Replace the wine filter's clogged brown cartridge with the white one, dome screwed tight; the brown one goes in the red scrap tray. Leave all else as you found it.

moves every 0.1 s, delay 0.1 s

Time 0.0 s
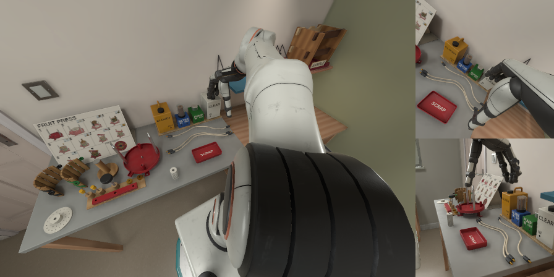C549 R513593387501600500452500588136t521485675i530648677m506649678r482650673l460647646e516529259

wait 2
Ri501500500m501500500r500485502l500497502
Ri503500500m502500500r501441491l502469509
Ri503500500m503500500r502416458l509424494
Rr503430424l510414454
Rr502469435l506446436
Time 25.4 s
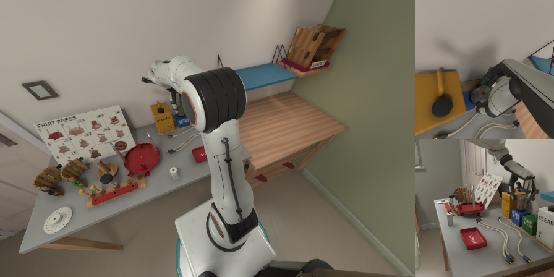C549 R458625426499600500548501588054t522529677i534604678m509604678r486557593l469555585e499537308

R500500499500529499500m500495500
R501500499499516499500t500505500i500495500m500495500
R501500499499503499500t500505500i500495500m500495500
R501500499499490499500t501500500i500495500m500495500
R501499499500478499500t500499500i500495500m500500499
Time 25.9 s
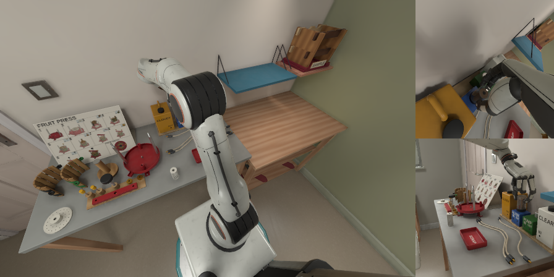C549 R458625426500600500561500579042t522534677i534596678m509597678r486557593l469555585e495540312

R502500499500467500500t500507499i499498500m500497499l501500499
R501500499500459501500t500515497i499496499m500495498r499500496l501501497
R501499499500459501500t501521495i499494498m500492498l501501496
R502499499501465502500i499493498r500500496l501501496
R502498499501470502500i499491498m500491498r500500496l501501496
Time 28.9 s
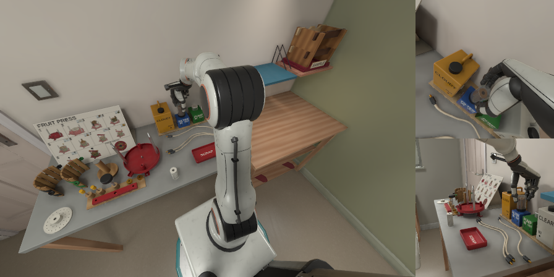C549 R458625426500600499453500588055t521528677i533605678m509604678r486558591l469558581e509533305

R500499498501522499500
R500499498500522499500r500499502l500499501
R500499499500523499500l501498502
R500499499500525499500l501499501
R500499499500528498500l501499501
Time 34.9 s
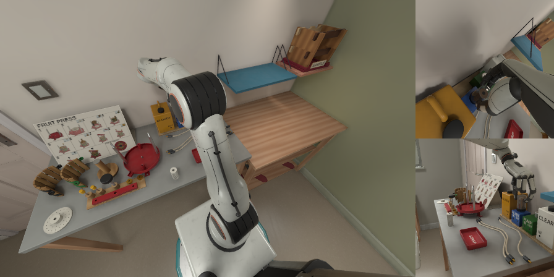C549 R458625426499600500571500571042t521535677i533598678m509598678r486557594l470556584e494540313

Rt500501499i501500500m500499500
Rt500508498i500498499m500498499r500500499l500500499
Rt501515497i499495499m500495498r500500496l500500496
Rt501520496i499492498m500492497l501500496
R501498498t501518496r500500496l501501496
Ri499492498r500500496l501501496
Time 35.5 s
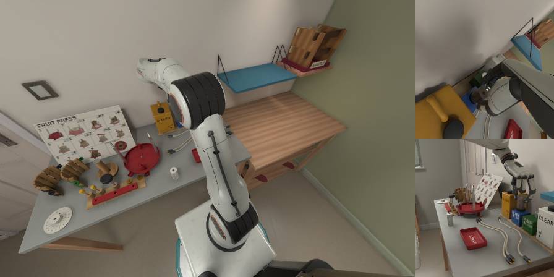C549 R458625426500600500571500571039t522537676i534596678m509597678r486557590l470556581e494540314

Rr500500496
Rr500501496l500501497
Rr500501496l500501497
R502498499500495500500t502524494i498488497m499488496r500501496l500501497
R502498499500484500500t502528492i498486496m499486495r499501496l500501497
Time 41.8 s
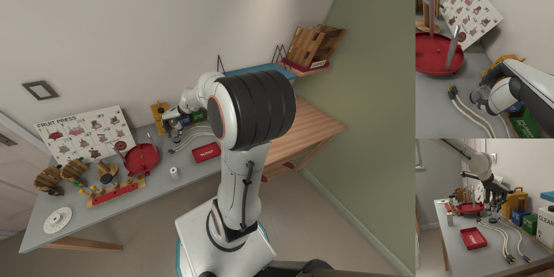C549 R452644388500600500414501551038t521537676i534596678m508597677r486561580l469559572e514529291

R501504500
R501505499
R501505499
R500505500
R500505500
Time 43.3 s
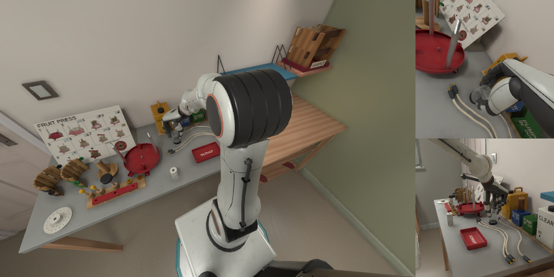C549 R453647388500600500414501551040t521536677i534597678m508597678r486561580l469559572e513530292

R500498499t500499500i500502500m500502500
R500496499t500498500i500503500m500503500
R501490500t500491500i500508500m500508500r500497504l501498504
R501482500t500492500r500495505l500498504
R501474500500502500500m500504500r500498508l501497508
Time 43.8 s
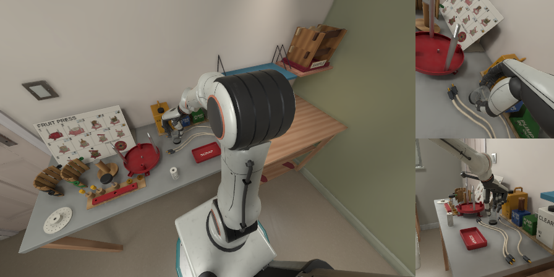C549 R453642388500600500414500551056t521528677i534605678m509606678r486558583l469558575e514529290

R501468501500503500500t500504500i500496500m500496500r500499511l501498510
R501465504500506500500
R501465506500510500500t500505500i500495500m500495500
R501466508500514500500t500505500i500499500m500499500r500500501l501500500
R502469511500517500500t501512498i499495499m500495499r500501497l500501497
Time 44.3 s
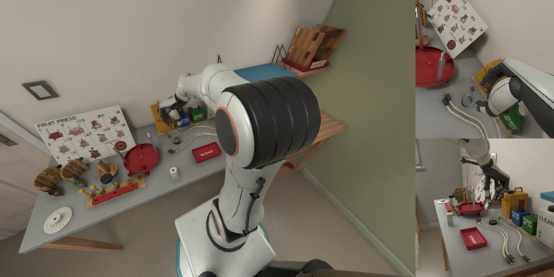C549 R453624391500600500423500564047t521533677i534601678m508601678r486557594l470555585e517528282

R502473514500518500500t500499500i500499500m500499500r500501500l500500499
R503479516500518499500t500496500r500500501l500500501
R503486519500518499500i500502501
R503492521500518499500
R503497523501518499500i500501500
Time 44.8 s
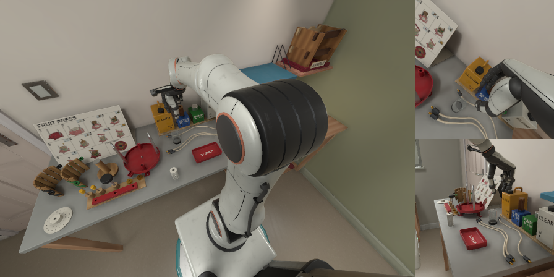C549 R454614401500600499450501587047t521532676i534600678m508600678r486557594l470556585e516528283

R504499525501517500500
R505500527501517500500
R505501530501515499500
R504503532501511499500
R505506533501508499500
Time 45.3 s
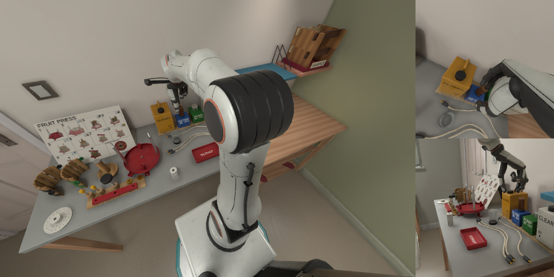C549 R456614416500600499477500597047t521532676i534601678m508600678r486557594l470556585e511530293

R505512528
R504519521501501500500
R503524511
R502526504t500502500i500497500m500498500
R501524500t500505500i500495500m500496500
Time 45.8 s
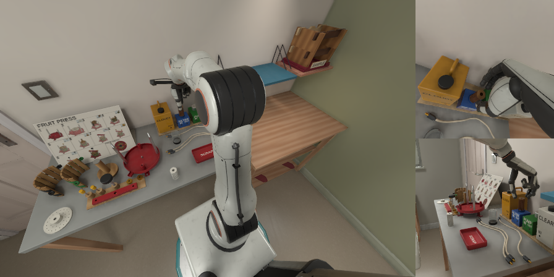C549 R458624426500600500481500598046t521532676i534600678m508600678r486557594l470556585e508533302

R501519499i500495500m500496500
R501511499t500504500i500495500m500496500
R501506499t500503500i500495500m500496500
R501502499500500500500t500503500i500495500m500496500
Rt500503500i500495500m501496500
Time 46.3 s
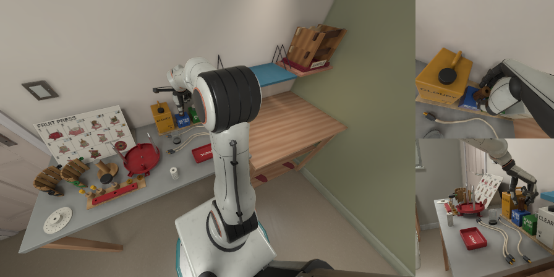C549 R458630426500600500481500598033t522539676i534592678m508593678r486557594l470556585e507533304

Rt500503500i500495500m501496500
R500498499t500504500i500495500m500496500
Ri500494500m500495500
Rt500499500i500500499m500495500
Rt500501500i499497499m499500500
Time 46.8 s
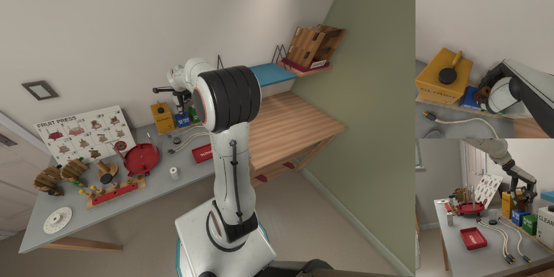C549 R458630426500600500481500598025t521541677i534587679m509587678r486557594l470556585e507533304

Rt501513497i498492498m499496498r500500498l500500498
Rt502524494i498487497m499491496r500500496l501500496
Rt502525493i498487496m500490496r500500496
Rt502525492i498485495m500489495r500500496l501501496
R501497499t502525492r500500496l501501496
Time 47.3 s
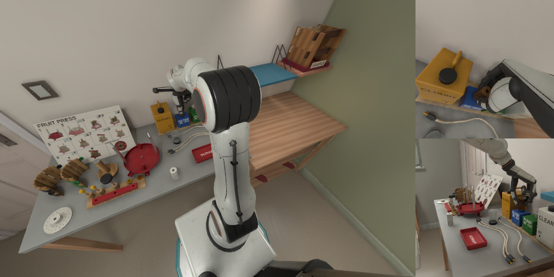C549 R458630426500600500481500598022t521543677i534586678m509586677r486557590l470556581e507533304

R501495499r500500496
R501491500t503526491i497484495m500488495r500501496l500501497
R501485500t503530490i496483494m499486494r500501496l500501497
R501480499t504533488i496481493m499485493r500501496l500501497
R500476499r499501496l500501497
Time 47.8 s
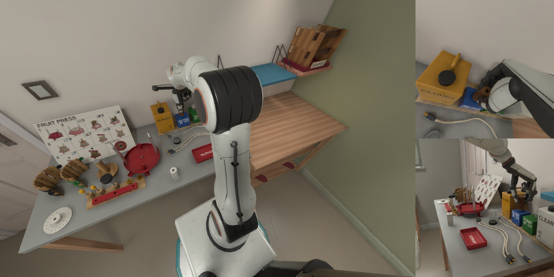C549 R458626426500600500481500598021t521544676i534586679m508586678r486558583l470558575e508533302

R501473498
R502473496500501500500r499502498l500501498
R505481490499505500500
R508489483499508500500t504530490i496482494m500486495r500502499l500501499
R512497473500511499500t503525492i497485495m500489496r500502498
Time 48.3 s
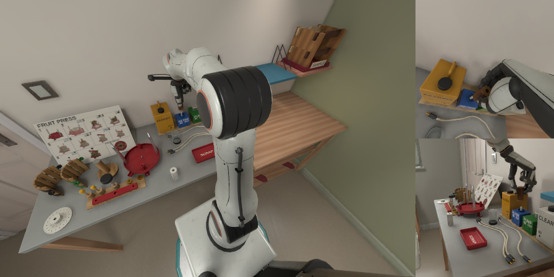C549 R460614422499600500488500599021t521544676i534586679m509586677r486560580l469559572e510531296

R516504465500515499500t503528491i497483494m499487495r500502499
R519510462500517499500t504531489i496481493m499485493
R521512462499517499500t504533488
R524513462499518499500i496481493
R526513463499518499500
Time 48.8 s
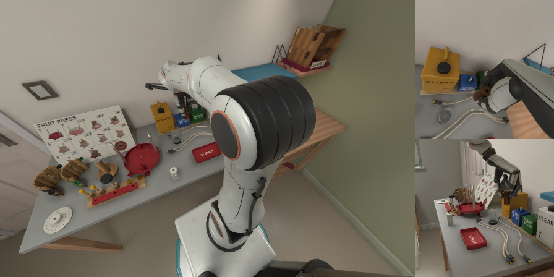C549 R470619402499600501519499598021t521544676i534586679m509586678r486561579l469560572e517528280

R528513465499518499500
R529513465498518499500
R529513466498518499500
R529514465498518499500
R529514465498518499500
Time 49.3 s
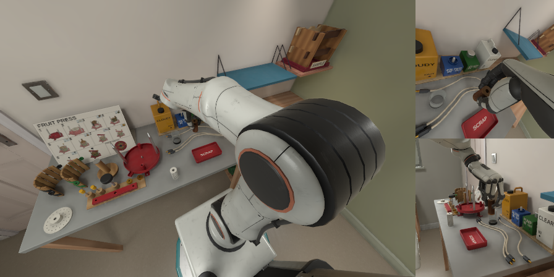C549 R485626383499600501551499586021t521544676i534586679m509586678r486561579l469560572e524528268

R529514466499518499500
R525516471499515499500
R520519476498512499500
R514520483498509499500
R508519490499505499500
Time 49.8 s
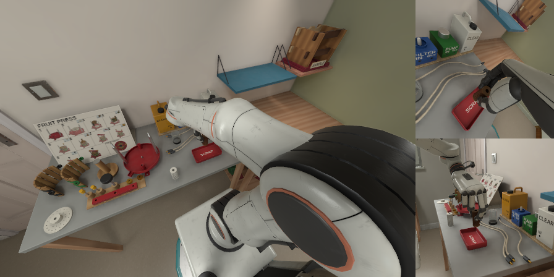C549 R497635369499600501572500570021t521544676i534586679m509586678r486561579l469560572e528529262

R504515496499502499500
R501511499t504530490i496482494m499486494
R500504500t504525492i497484495m500489495
Rt503523493i497485495
hold
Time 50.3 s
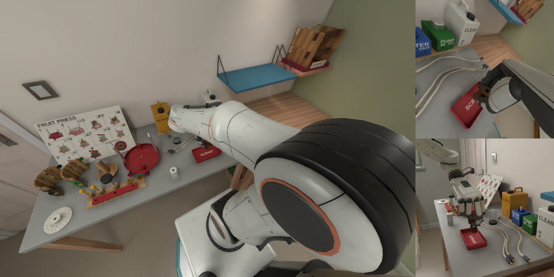C549 R498640368500600500573500568021t522544676i534586679m509586678r486561579l469560572e527529264

R500500500
hold
R501502500
R501504500
R501508499
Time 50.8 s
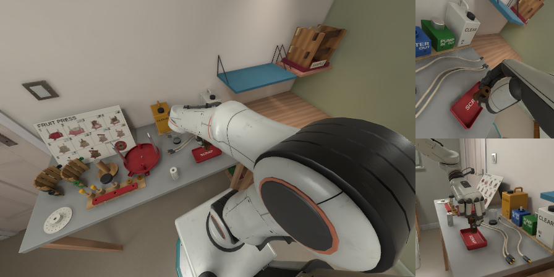C549 R498641368500600500573500569022t521543677i534586679m509586678r486561579l469560572e527529264

R500512499
R500514499
R501514500
R501512500m499490496
R501509500
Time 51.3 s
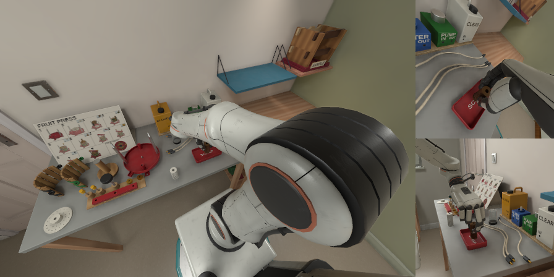C549 R498648368500600500573500569022t521543677i534586679m509586678r486561579l469560572e524528268

R500504500t504527491i497484494m499488495
R500502500t503524493i497485495m500490496
Rt504526492m500489496
Ri497485495
Rt504529490i497483494m499488494
Rt504532489i497481494m499486494
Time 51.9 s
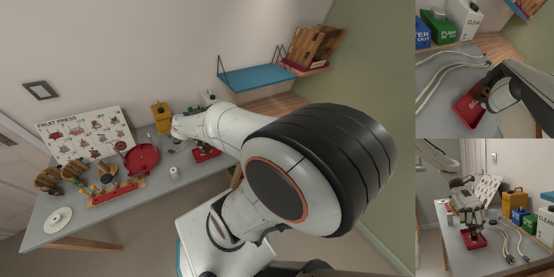C549 R498649368500600500573500569021t521543677i534585679m508586677r486561579l469560572e524528269

R500500500t504534488i496481493m499486493
Ri496481493
Rm500486494
hold
hold
hold
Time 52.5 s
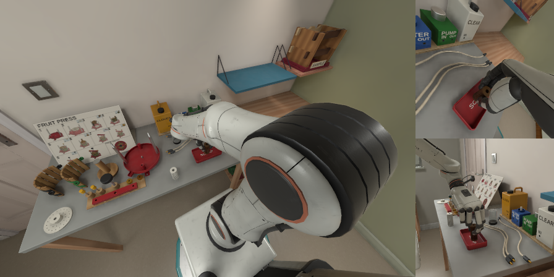C549 R498649368500600500573500569021t521543677i534585679m509586677r486561579l469560572e524528269

R500500500
hold
Rt504532489i497482493m499487494
Rt502516495i498491497m500493497
R501501499t500499500i499500500m501500500
Ri500501500m500501500
Rt500499500i500502500m500502500
Rt500499500i500502500m500502500
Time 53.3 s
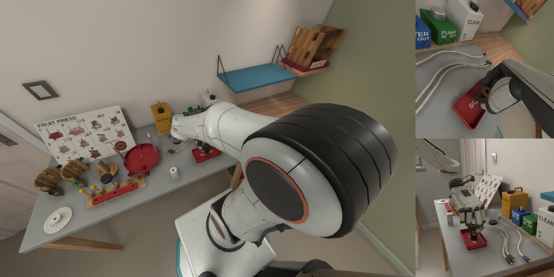C549 R498650368500600500573500569026t521541677i534587679m509587678r486561579l469560572e524528269

R501499500t500498500i500503500m500503500
R501495500t500492500i500512499m500510500r500499502l500499502
R500489500t501490500i500513499m500512500r501497509l500497507
R499481500t501494499r500498506l500498505
R498474498t500498500r500498509l501498507
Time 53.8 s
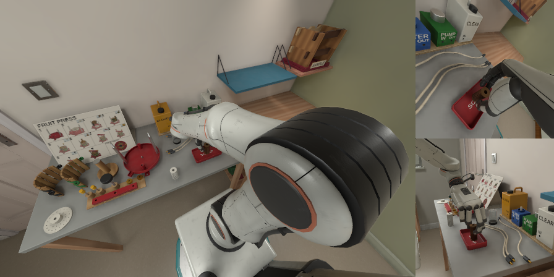C549 R498643368500600500573500569048t522531676i534601678m509600678r486559586l468557578e526529266

R493474493t500501500r499499507l501500504
R487477487499498500500i500499500r500499506l501500502
R479483479499497500500l501500502
R471487471500496500500r500500501
R466491466499495500500l500500502
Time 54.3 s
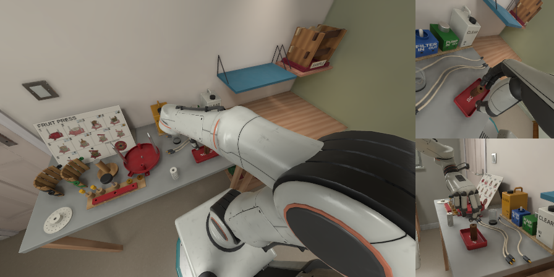C549 R489633359500600501570499571047t521532677i534600678m509601678r486557593l470557582e534530260

R465493464499495500500l500499502
R465494464498495501500
R464494463498495501500
R465495464498495501500
R467497467498496501500
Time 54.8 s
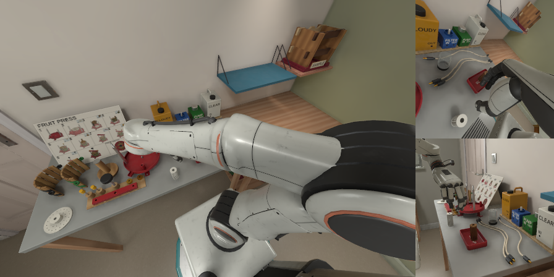C549 R470630339501600502564498577047t521532677i534600678m509601678r486557593l469556584e539531266

R473501473498496501500
R480506480498497501500
R488508487498498501500
R495508494
R499505499
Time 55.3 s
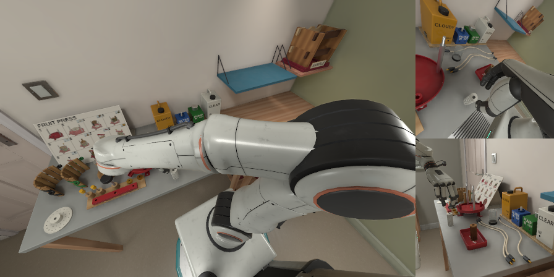C549 R460632329500600501560499580047t521532677i534600678m509601678r486557593l469556584e536529271

hold
hold
R501500500
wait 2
R501501501
hold
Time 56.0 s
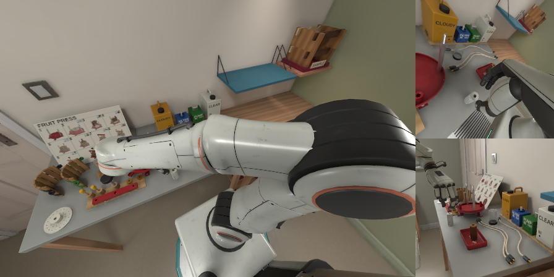C549 R460633329500600500560500580047t521532677i534600678m509601678r486557593l469556584e536529271

hold
R500500500
R499503500
R498506501
R498513502
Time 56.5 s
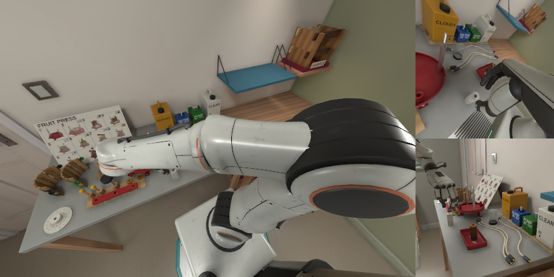C549 R460635329500600500560500580047t521532677i534600678m509601678r486557593l469556584e534529271

R498520502
R498525502
R499525502t500503500i500498500m500497500
R501522501t500505500i500496500m500495500
R501516500t500505500i500496500
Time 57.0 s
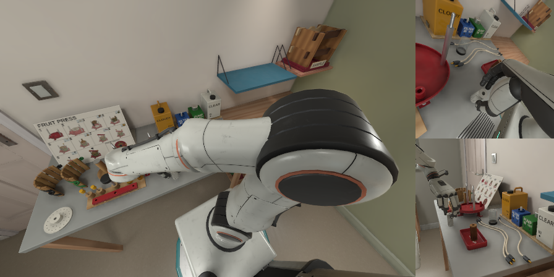C549 R459648330500600500560500580042t522535677i534598678m509598678r486557593l469556584e526528274

R501510500t500504500i500496500m500495500
R501506500t500504500i500496500m500495500
Rt500504500i500496500m500495500
Rt500504500i500496500m500495500
R500499500t500504500i500496500m500495500
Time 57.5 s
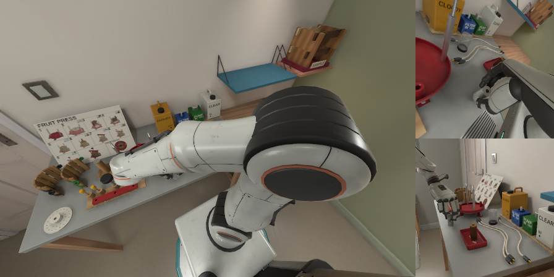C549 R459651330500600500560500580029t522541677i534592678m509591678r486557593l469556584e524528274

Rt499504500i500496500m500495500
Rt499500500i500495500m499500500
Ri500495500m500501500
Rt501507498i499499499m500496498l501500500
Rt502517495i498496498m500492497r500500496l501500497
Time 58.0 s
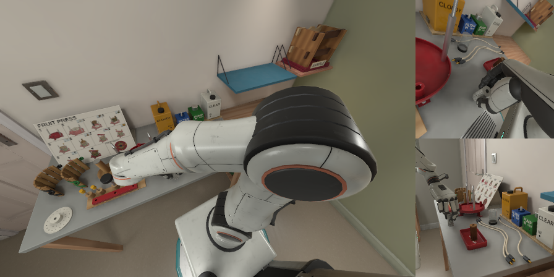C549 R459651330500600500560500580025t521541677i534587678m509588678r486557593l469556584e524528274

Rt502517495l501501496
Rt502517496i499493498m499492497r500500496
Rt502517496i499492498m500491497r500500496l501501496
Rm500491497r500500496
Rr500501496l501501497
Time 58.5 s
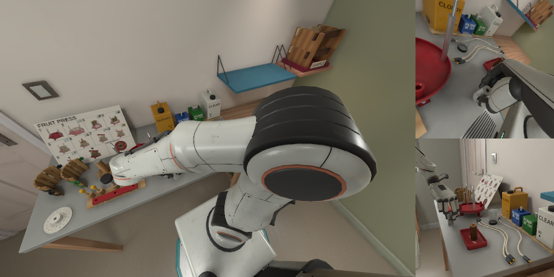C549 R459651330500600500560500580023t522545676i534589678m509588678r486557587l470557578e524528274

Rr500501496l500501497
hold
Rr499501496l500501497
hold
Rr499501497l500501498
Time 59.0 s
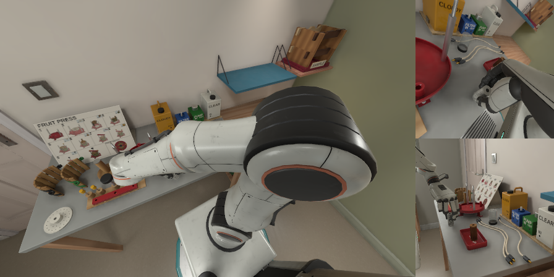C549 R459651330500600500560500580023t522544676i534589678m509588678r486559582l469559574e524528274

R500497500
R500493500t501516495r500502498l500501499
R501486503
R502479507500498500500
R502474515500496500500t501518495i499491497m499490496r500501499
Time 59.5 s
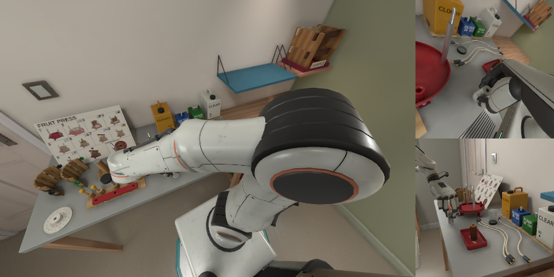C549 R459643332500600500558500581023t522545676i534589678m509588678r486560579l469560572e528528273

R502474526500494500500t502520494i498490497m499489495
R503476537500491500500t502522493i498489496m499488495
R504479544500489500500t502524493m500487495
R504480549501488500500i498489496m500488495
R504480551502487500500i498489497
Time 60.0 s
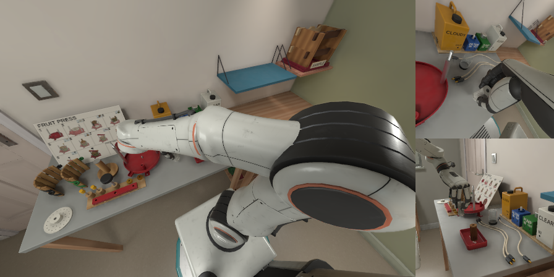C549 R460632352500600498544501590022t521545676i534588677m509587678r486561579l469560572e531529268

R505481552502487500500
R505482551502488500500
R504483551502488501500
R504484551502487501500
R504486552502487500500
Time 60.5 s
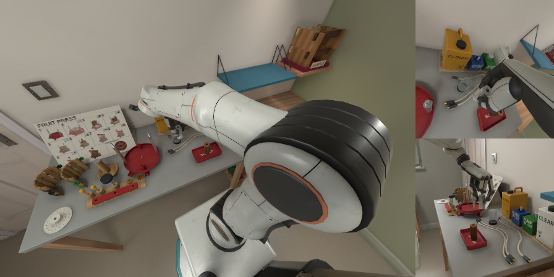C549 R463622380500600498520502598022t521545676i534588678m509587678r486561579l469560572e523528271

R504487553502488500500
R503488553502488501500
R502488552502487501500
R498488551502488501500
R492489550502488501500
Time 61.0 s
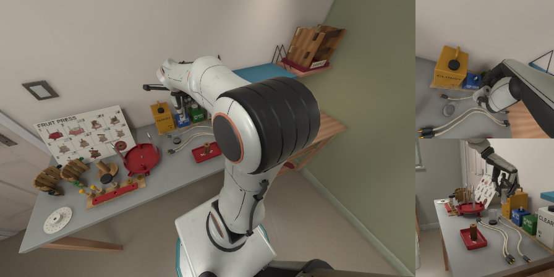C549 R464616409501600498496502600022t521545676i534588678m509587678r486561579l469560572e514529286

R488493544502489501500
R488500535502491501500
R490507524502494501500
R493514512502497501500
R497515504
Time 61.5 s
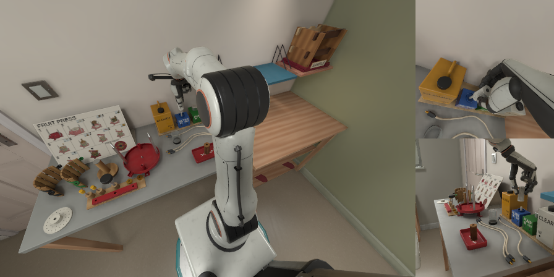C549 R459617426501600499481501598022t521545676i534588678m509587678r486561579l469560572e509532301

R499512501
R499507499500500501500
hold
hold
hold
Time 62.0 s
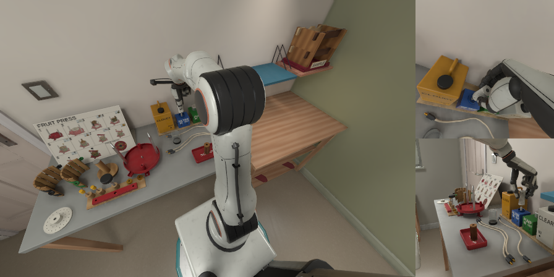C549 R458621426500600500481500598022t521545676i534588678m509587678r486561579l469560572e508532302

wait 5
R501499498t503527491i498487496m499486494
R500501497m499485494
R500504497t503528490i498486495
R500507498
R501510498
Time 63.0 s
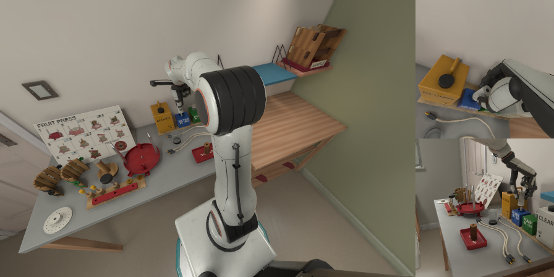C549 R458624425500600500481500598021t521545676i534588678m508587678r486561579l469560572e508532302

R501511498
R500511499
R500512499
R501517498
R501520498
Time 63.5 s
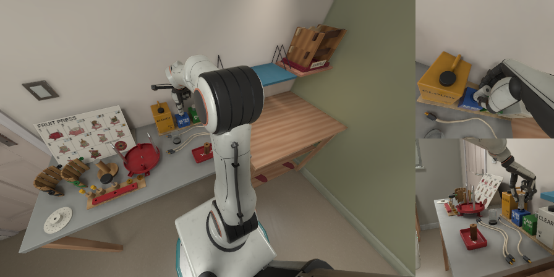C549 R458627426500600501481499598021t521545676i534587677m508586677r486561579l469560572e508533303

R502523497
R501522497
R501518498
R501516497
hold
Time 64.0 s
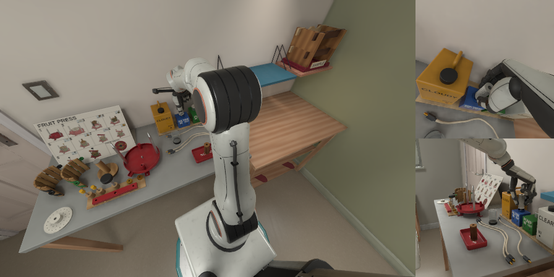C549 R457631426500600501481499598021t522545676i534587677m508586677r486561579l469560572e507533304

R502514497
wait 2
R501514497t503535487i497484495m500484494
R501515497t503536486m500484493
R501517497t503537486
R501518497
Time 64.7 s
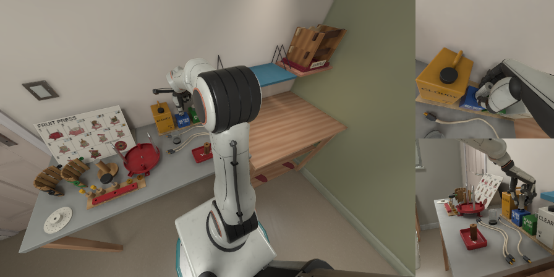C549 R457631426500600502481498598020t523545676i535588677m509586676r486561579l469560572e507533304

R502519497
R502519497
R502519497
hold
hold
R501516497
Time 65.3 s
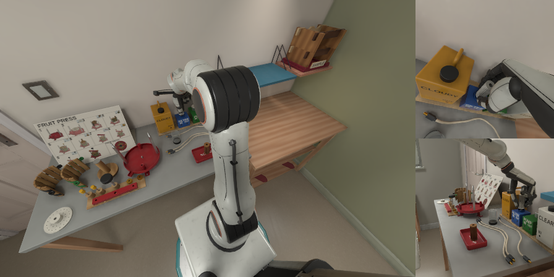C549 R458633426500600501481499598020t523545676i535588677m509586676r486561579l469560572e507533305

R501517497
R501518497
R501519497
R501519497
R501518497
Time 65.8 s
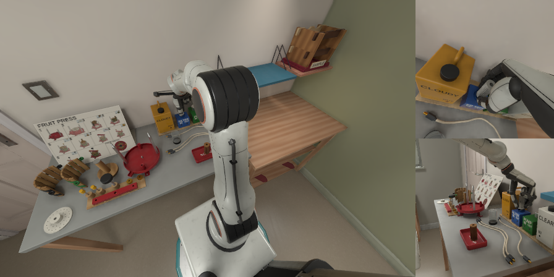C549 R458635426500600501481499598021t523545676i535588677m509586676r486561579l469560572e506534305

R501517497
hold
hold
R501516497
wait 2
R501516497
R501517497
